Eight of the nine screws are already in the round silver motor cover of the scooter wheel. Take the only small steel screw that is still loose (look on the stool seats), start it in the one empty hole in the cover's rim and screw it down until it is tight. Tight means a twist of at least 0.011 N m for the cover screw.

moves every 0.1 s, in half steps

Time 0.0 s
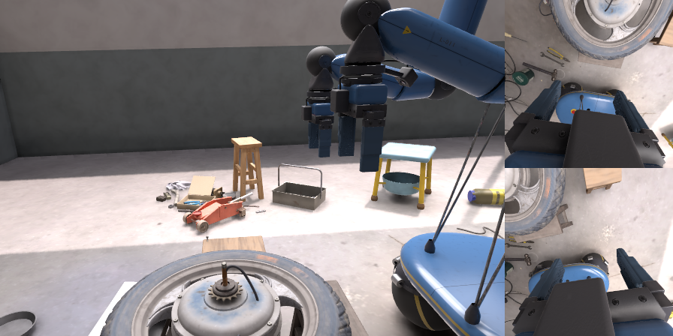C516 R544554476500600500491500600094e622509483 L545539394500600500491500600094e619506382

R500500500500500500460
R492498501499500503460 L498498501
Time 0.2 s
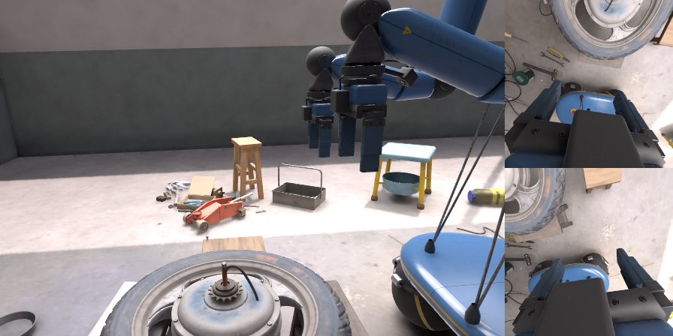C516 R544554476500600500491500600094e622509483 L545539394500600500491500600094e619506382

R479496501499498503460 L496494499499498503500
R456494503496498506500 L490490497496496508500
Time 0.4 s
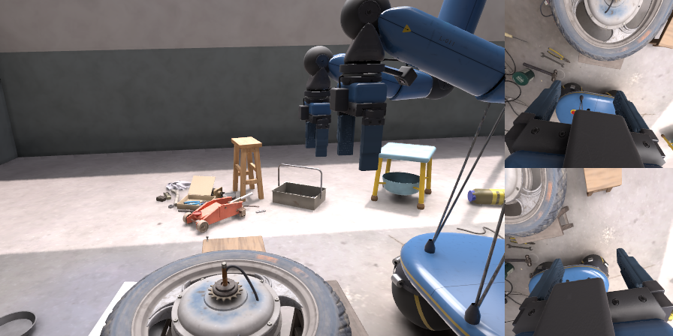C516 R540554476499600499490501599087e620509483 L544538394498600499490501599094e619506382

R431490507495496510500 L483484495493494511500
R413484511495494515460 L477478495492492513500
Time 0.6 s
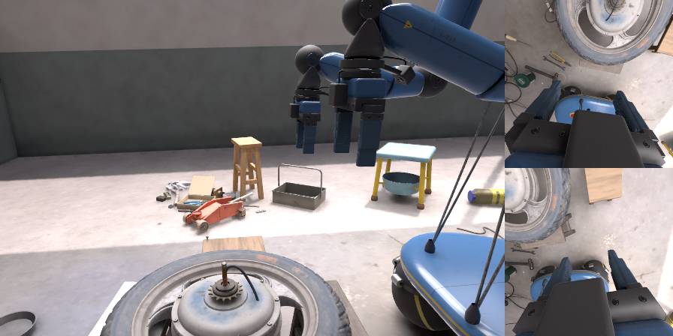C516 R532552478494600497488502599059e615508483 L542536394494600496487503599094e619506383

R405478512493494517460 L473470495491490518500
R402474515494496519469 L470464492491488522500
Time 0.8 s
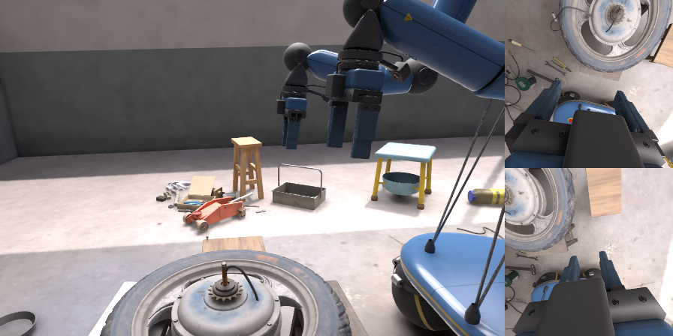C516 R524551478490599495486504599037e608505484 L539534393489599494484504599094e619505383

R403470519494496519500 L467458490490486525500
R406466522494496519500 L466454493490486525500
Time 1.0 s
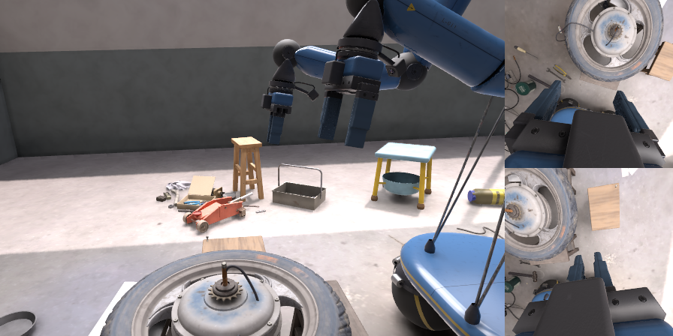C516 R513548480483598492485505599020e602503485 L536529392480597489478507597094e619505384

R406462527496496518500 L466450493490486525500
R406460529496496518500 L468448492490486527500
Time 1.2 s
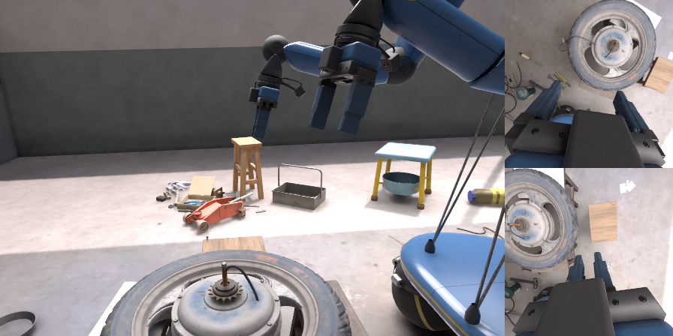C516 R500543484475596489482506598020e595499486 L531522391469594483471508595094e618505385

R411456531498496520500 L471446491490486527500
R414452534498496520500 L474446492492486526500
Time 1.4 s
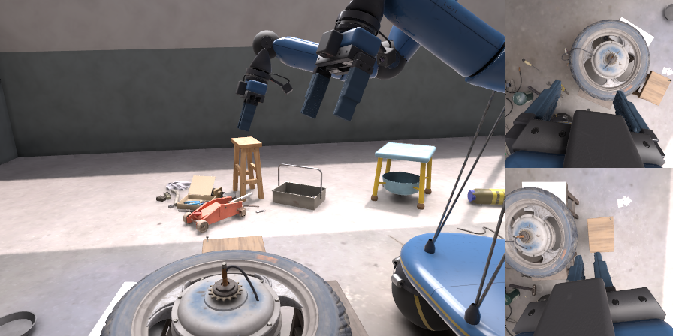C516 R490538488468594488480506598020e589495488 L528516390461589478465508593094e617505386

R417448535498498520500 L476442493495488527500
R420446539498498520500 L478444493494488525500
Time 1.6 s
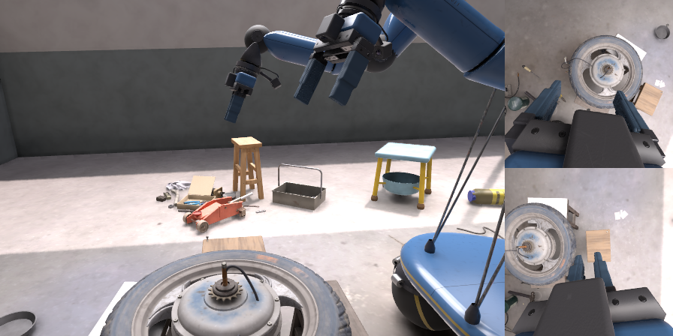C516 R481532492462592487479505598020e583491490 L525510389453585474460506591094e617504387

R423444542498498520500 L483448493493488524500
R426442543500498519500 L485452495495490523500
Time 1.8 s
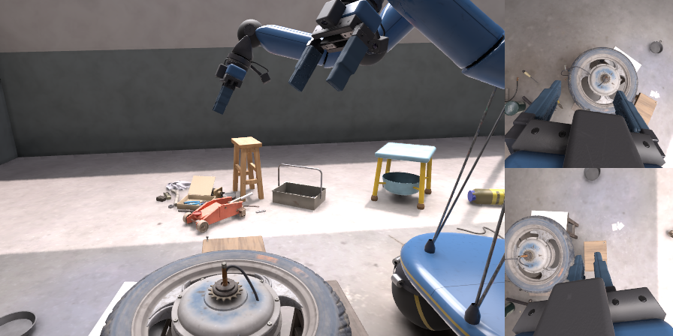C516 R472526496456589486478504597020e578486493 L523505389448580470455504589094e616504387

R432442543500500517500 L490458495498492518500
R442446541502500516500 L492466494499492515500
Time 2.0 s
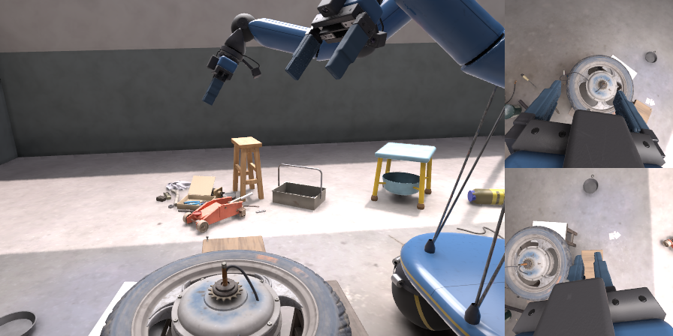C516 R466521500451586486477503597020e573481496 L523501388444577468453503588094e616504388

R453454535501500515500 L492474496498494511500
R466464525501500510500 L497480499497496510500
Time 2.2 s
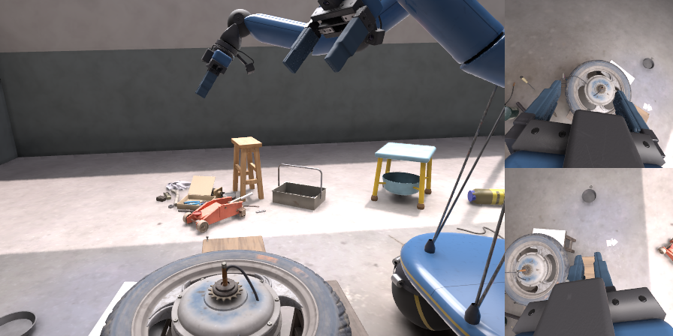C516 R461516504447584486477501597020e570477498 L522498388442574466451501587094e616504388

R479476518502500506500 L498486501
R491486510501500504500 L499492498
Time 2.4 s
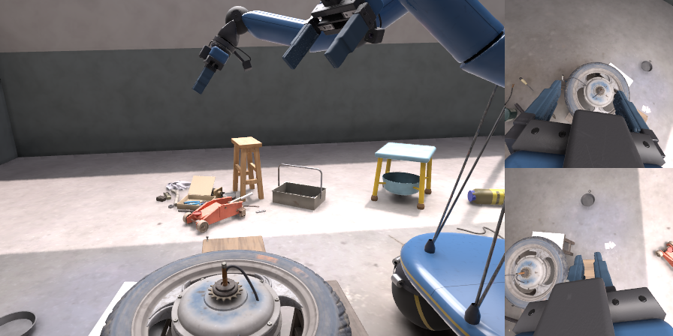C516 R458513506445582487477500597020e569475499 L521496388440572465450500587094e616504389

R497496503 L499496498501500502500
hold
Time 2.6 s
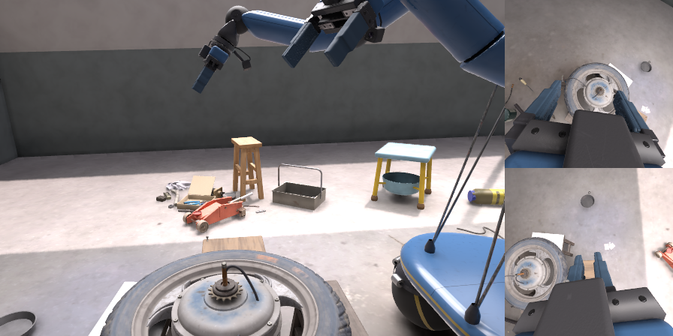C516 R458513506444582487477500597020e569475499 L521496388440572466450500587094e616504389

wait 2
L500502500
R500506500e500506500 L500506500e498506501
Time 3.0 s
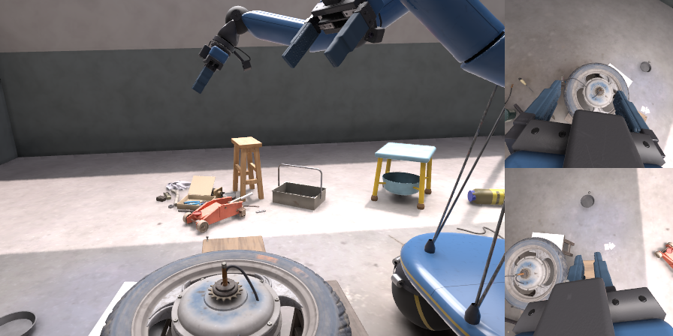C516 R458513506444582487477500597020e569475499 L521496388440572466450500587094e616504389

R500512500e500514500 L500512500e498514501
R500518500e500522500 L500520500e498520501
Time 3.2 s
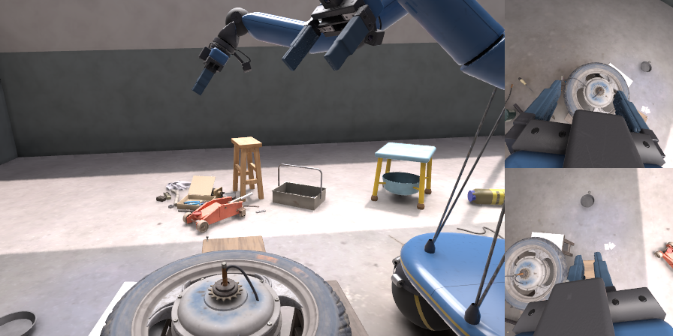C516 R458514506444582487477500597020e569476499 L521498388440572466450500587094e616505389

R500524500e500526500 L500524500e498526501
R500532500e500532500 L502532499e498532501
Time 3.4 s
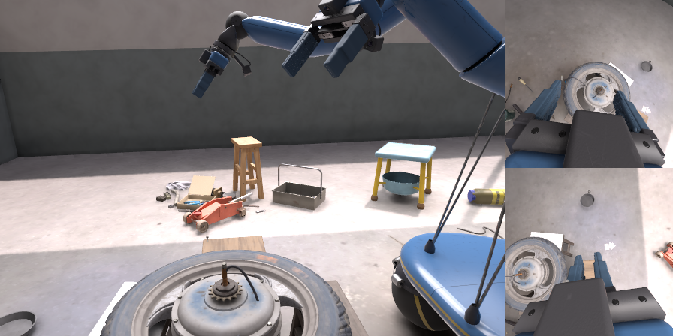C516 R458517506444582487477500597020e569479499 L521501388440572466450500587094e616508389

R500538500e500538500 L502536499e498538501
R500542500e500542500 L500542500e500542500
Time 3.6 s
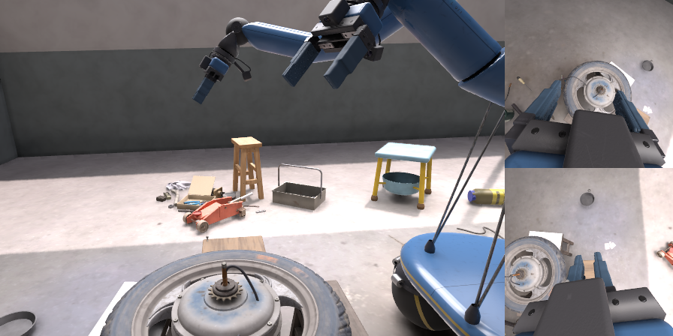C516 R458522506444582487477500597020e568483499 L521505388440572466450500587094e616513389

R500546500e502544499 L500548500e502542499
R502552499e502544499 L500554500e506544498
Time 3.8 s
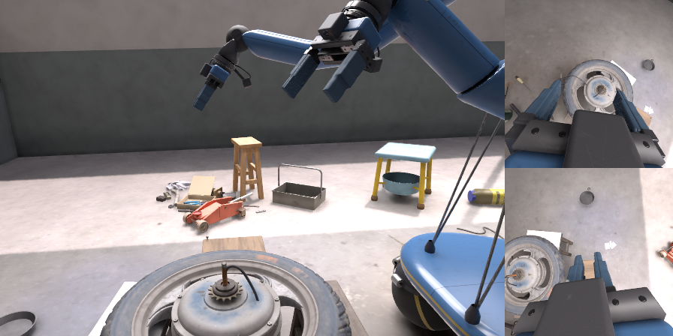C516 R458525506444582487477500597020e569488499 L521509388440572466450500587094e617517388

R502546499e502542499 L500546500e502542499
R500542500e500540500 L500542500e500540500
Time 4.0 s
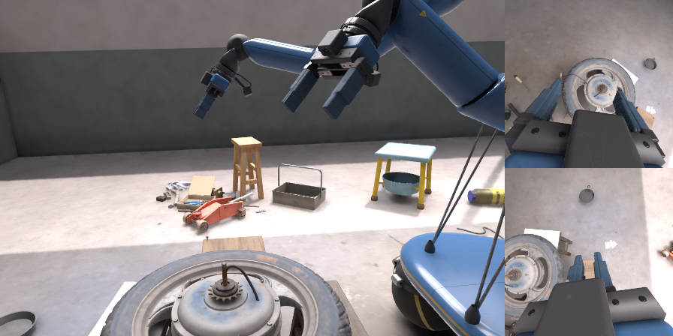C516 R458532506444582487477500597020e569493499 L521516388440572466450500587094e617522388

R500538500e500540500 L502540499e500540500
R500540500e500542500 L502540499e500540500
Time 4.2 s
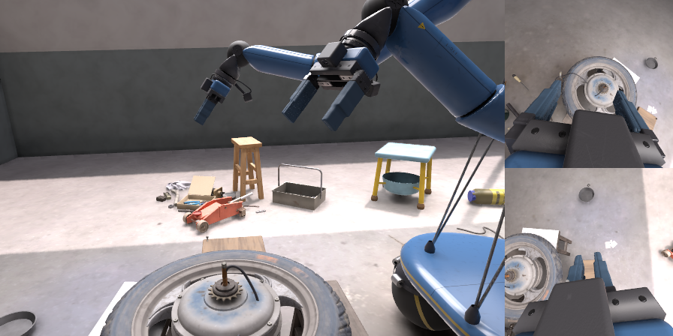C516 R458536506444582487477500597020e569497499 L521519388440572466450500587094e617527388

R500540500e500542500 L500538500e498540501
R500538500e500540500 L500538500e496540501
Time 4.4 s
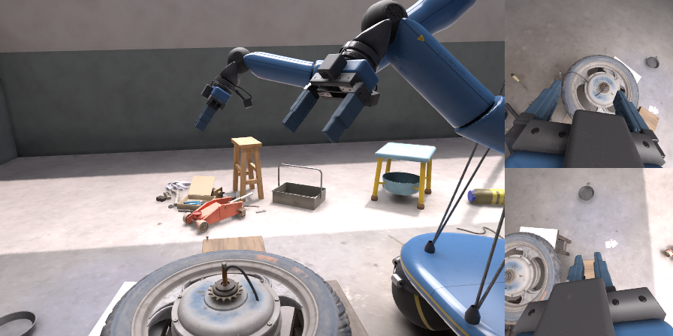C516 R458542506444582487477500597020e569502499 L521525388440572466450500587094e617531388

R500538500e500542500 L500540500e498540501
R500540500e500542500 L500542500e500540500
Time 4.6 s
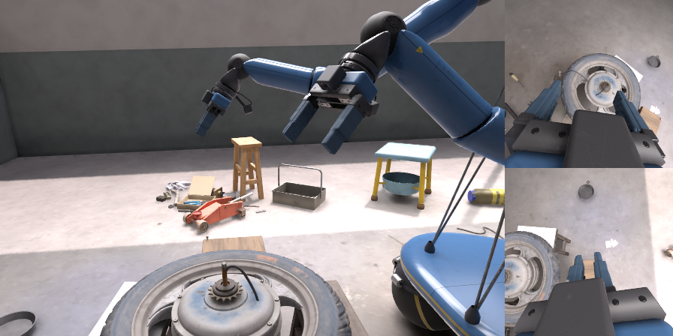C516 R458546506444582487477500597020e569506499 L521529388440572466450500587094e617536388

R500540500e500542500 L500540500e498540501
R500542500e500542500 L502540499e500542500
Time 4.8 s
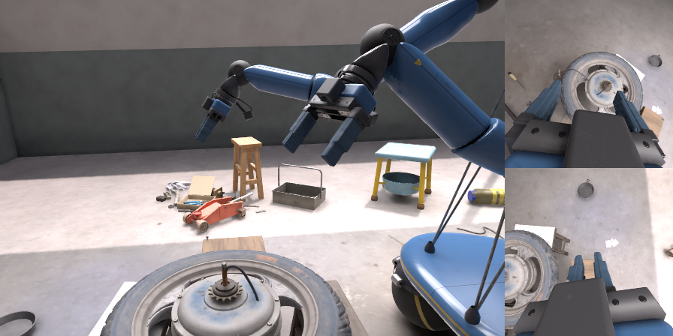C516 R458551506444582487477500597020e569511499 L521534388440572466450500587094e617540388

R500540500e500542500 L502540499e498542501
R502542499e500542500 L500542500e500542500
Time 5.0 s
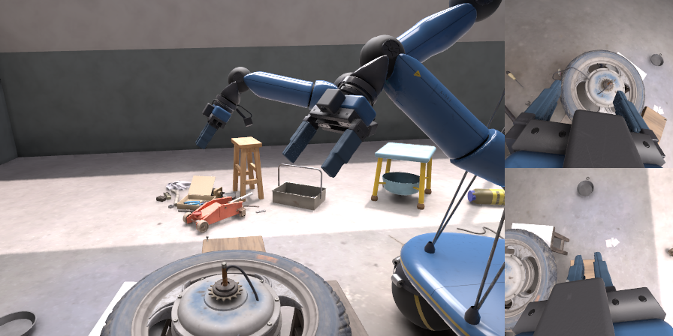C516 R458555506444582487477500597020e569516499 L521539388440572466450500587094e617545388

R500540500e500542500 L500540500e498540501
R500538500e500542500 L500540500e498540501
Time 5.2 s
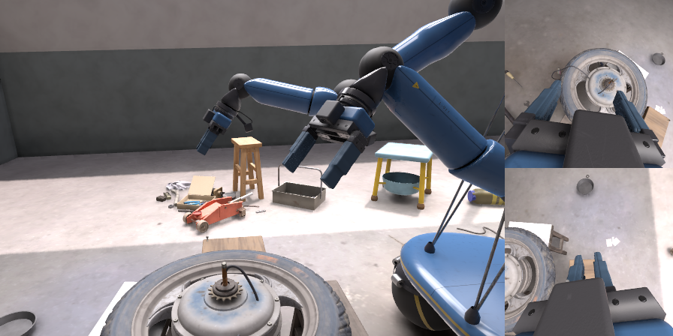C516 R458560506444582487477500597020e569520499 L521543388440572466450500587094e617550388

R500540500e500542500 L500542500e500542500
R500542500e500542500 L500542500e500540500
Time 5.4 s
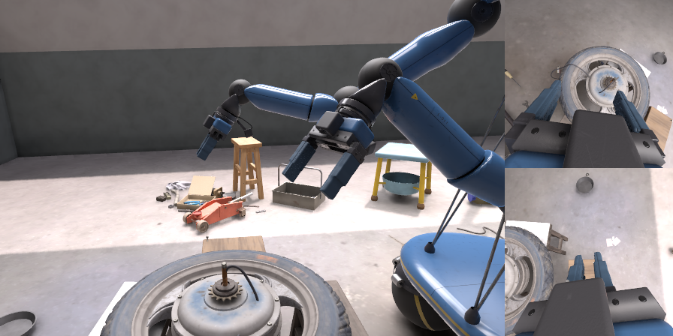C516 R458564506444582487477500597020e569525499 L521548388440572466450500587094e617554388

R500540500e500542500 L500540500e498540501
R500540500e500542500 L500540500e498542501
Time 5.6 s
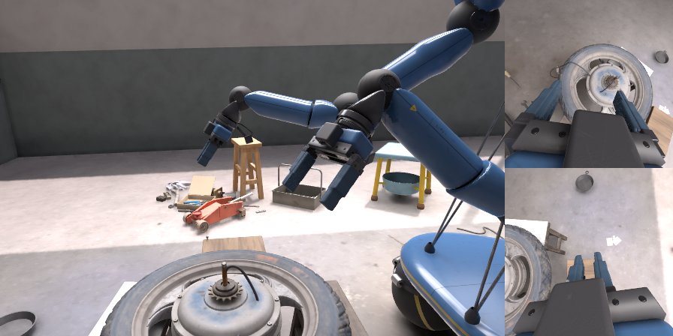C516 R458569506444582487477500597020e569530499 L521553388440572466450500587094e617559388

R500544500e500542500 L502542499e500542500
R502542499e500542500 L502542499e500542500
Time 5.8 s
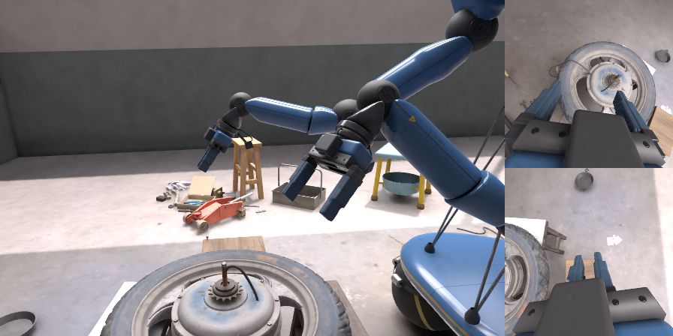C516 R458573506444582487477500597020e569534499 L521556388440572466450500587094e617564388

R502540499e500542500 L500542500e500540500
R500538500e500540500 L500540500e498540501
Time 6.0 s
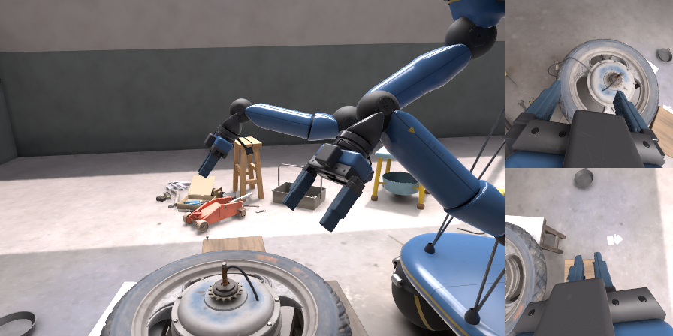C516 R458578506444582487477500597020e569539499 L521562388440572466450500587094e617568388

R500540500e500540500 L500540500e498540501
R500538500e500540500 L500538500e498540501
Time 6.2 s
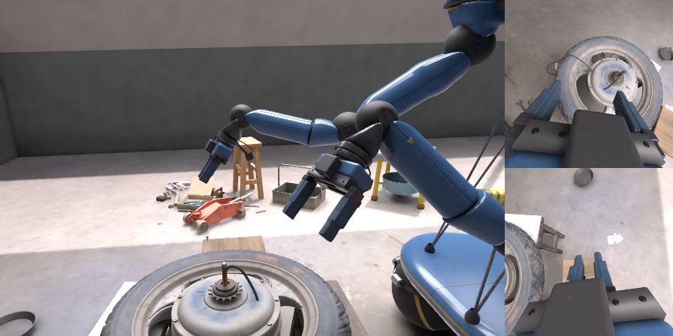C516 R458583506444582487477500597020e569543499 L521567388440572466450500587094e617573388

R500538500e500540500 L500538500e498540501
R500542500e500542500 L500540500e500540500
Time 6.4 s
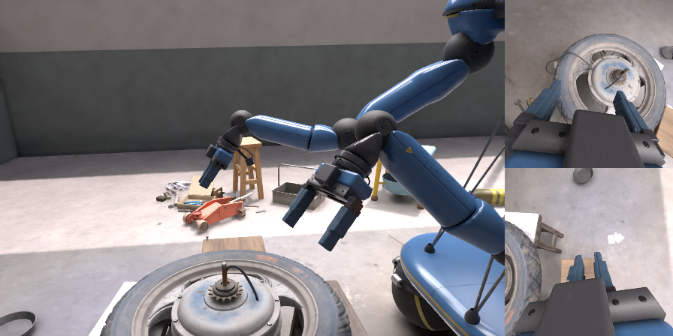C516 R458587506444582487477500597020e569548499 L521571388440572466450500587094e617577388

R500542500e500542500 L500540500e500540500
R500538500e500540500 L500538500e498540501
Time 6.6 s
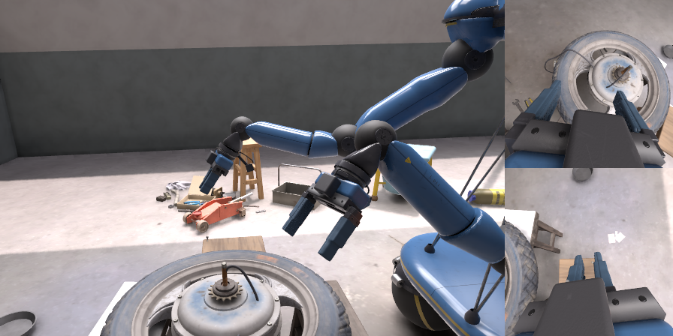C516 R458592506444582487477500597020e569552499 L521575388440572466450500587094e617582388

R500536500e500540500 L502538499e498540501
R500540500e500542500 L502542499e500540500
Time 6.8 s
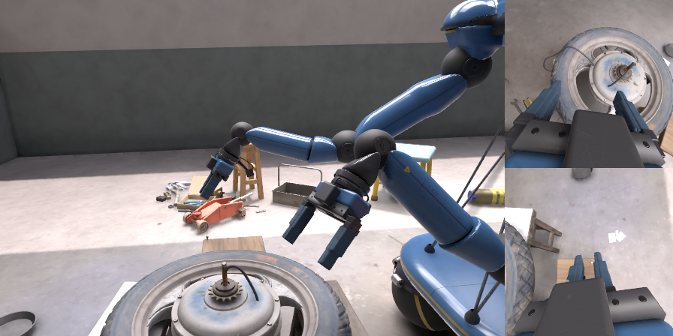C516 R458596506444582487477500597020e569557499 L521580388440572466450500587094e617586388

R500542500e500542500 L500542500e500542500
R500542500e500542500 L500542500e498542501
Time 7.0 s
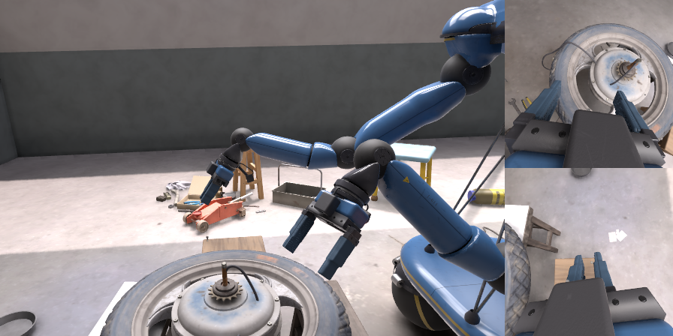C516 R458600506444582487477500597020e569561499 L521583388440572466450500587094e617591388

R500540500e500542500 L500542500e498542501
R502538499e500542500 L500538500e498540501
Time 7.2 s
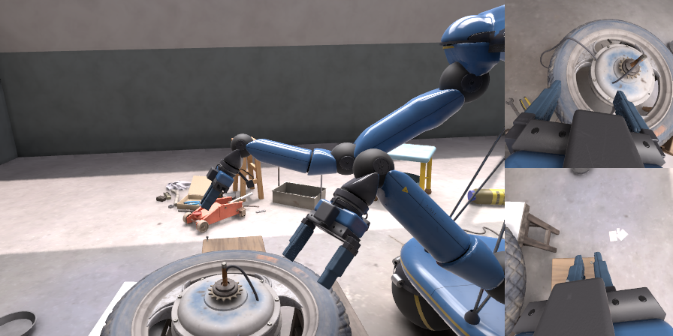C516 R458606506444582487477500597020e569566499 L521589388440572466450500587094e617596388

R500532500e500540500 L500532500e494538502
R500528500e498536501 L501526502e492534503
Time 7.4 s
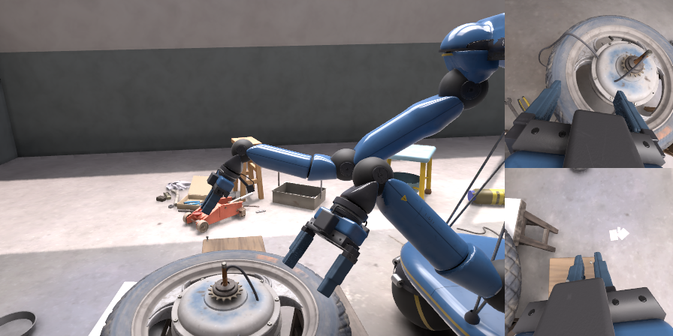C516 R458609506444582487477500597020e569571499 L521593388440572466450500587094e617600388

R500520500e500526500 L500520500e496526501
R500512500e500516500 L500514500e498514501
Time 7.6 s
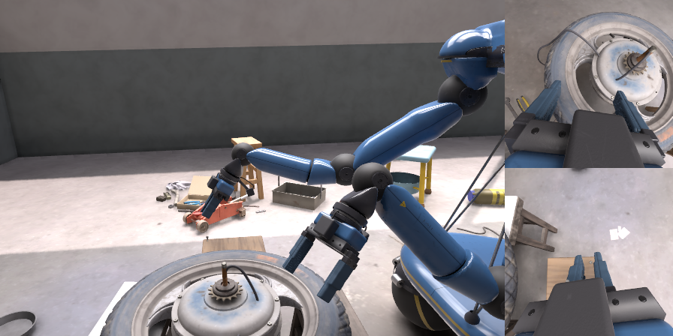C516 R458612506444582487477500597020e569574499 L521595388440572466450500587094e616603389

R500506500
hold
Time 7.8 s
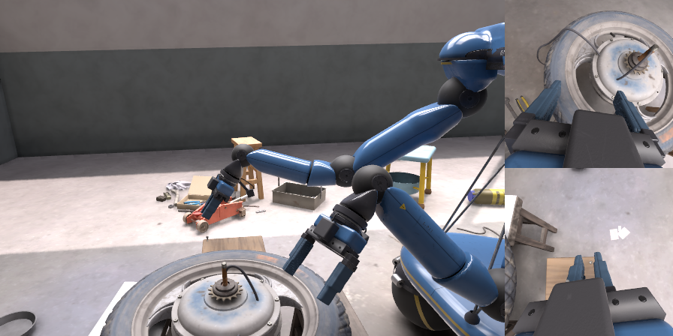C516 R458613506444582487477500597020e568575499 L521596388440572466450500587094e616604389

hold
hold
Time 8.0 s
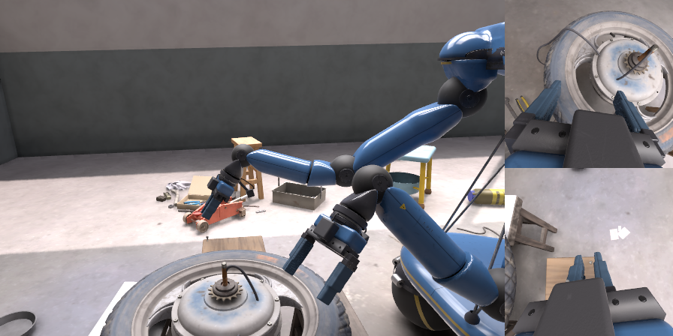C516 R458613506444582487477500597020e568575499 L521596388440572466450500587094e616604389

R499512498
R499526498
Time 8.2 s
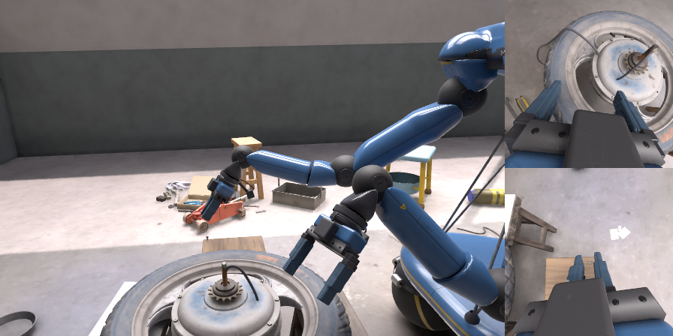C516 R458614506444582487477500597020e569575499 L521596388440572466450500587094e616604389

R501542497
R501550496498500501500
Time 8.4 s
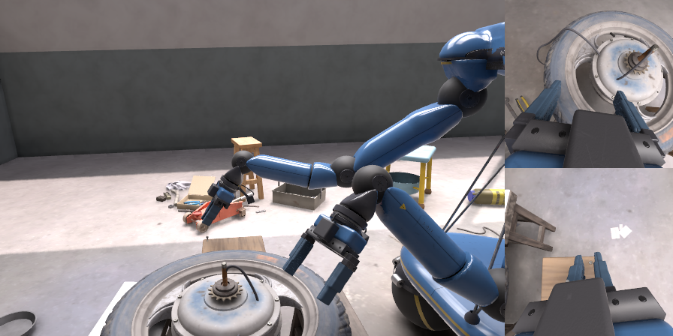C516 R458619506444582487477500597020e569575499 L521596388440572466450500587094e616604389

R499546496
R499536498
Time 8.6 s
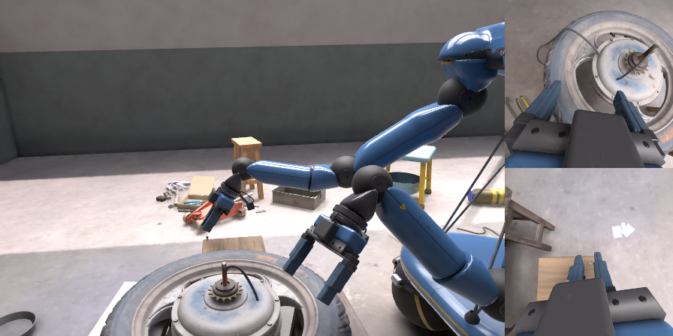C516 R458624505444582486477501597020e569575499 L521596388440572466450500587094e616604389

R499524498
R499516498
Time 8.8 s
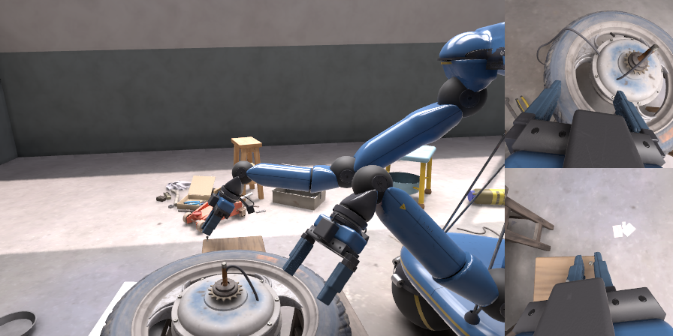C516 R458627505444582486477500597020e569575498 L521596388440572466450500587094e616604389

R500506500
hold
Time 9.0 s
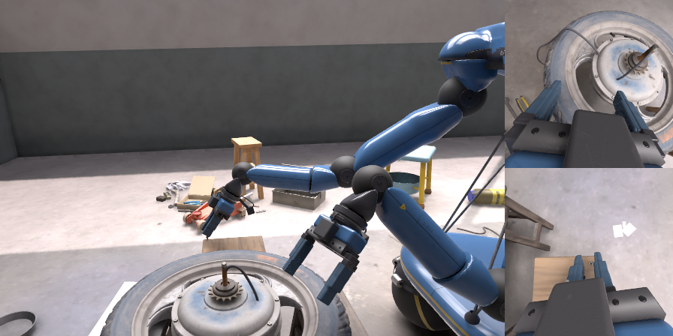C516 R458627505444582486477500597020e569575498 L521596388440572466450500587094e616604389

hold
hold
R498506501
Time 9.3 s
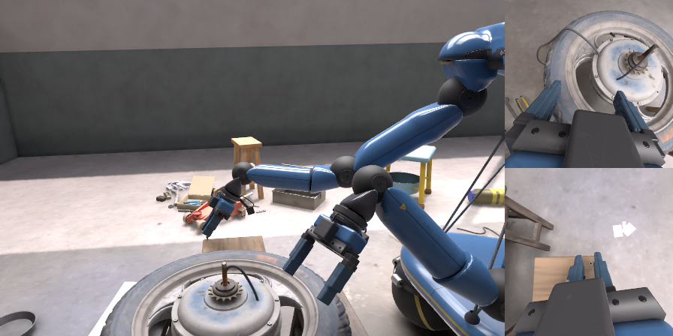C516 R458627505444582486477500597020e569575498 L521596388440572466450500587094e616604389

R496512499
R496514499
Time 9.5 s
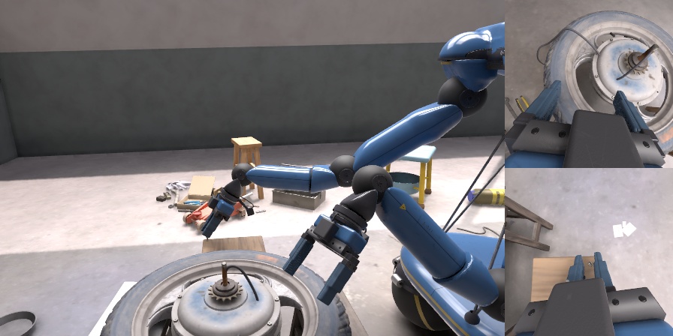C516 R457629505444582486477500597020e568574498 L521596388440572466450500587094e616604389

R496512499
R496508499
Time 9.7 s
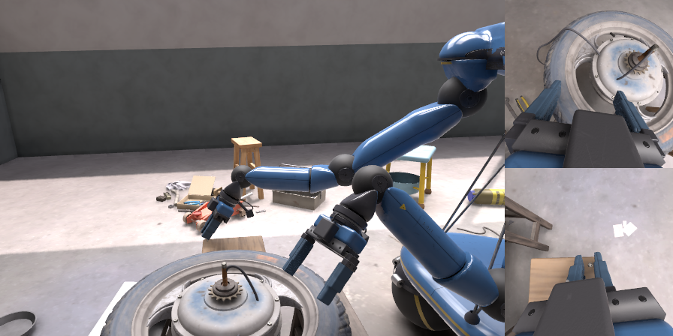C516 R457630505444582486477500597020e568573499 L521596388440572466450500587094e616604389

R496504499
hold
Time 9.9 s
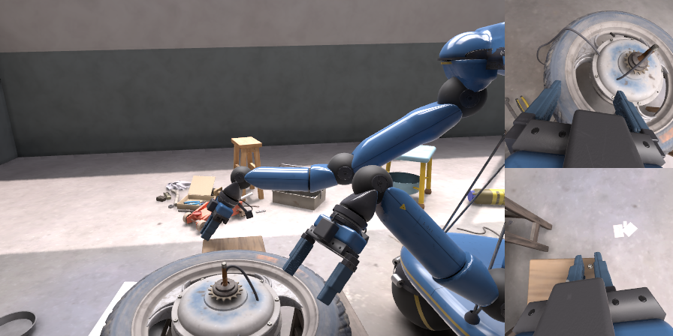C516 R456631505444582486477500597020e567573499 L521596388440572466450500587094e616604389

hold
hold
R502500499502500499480
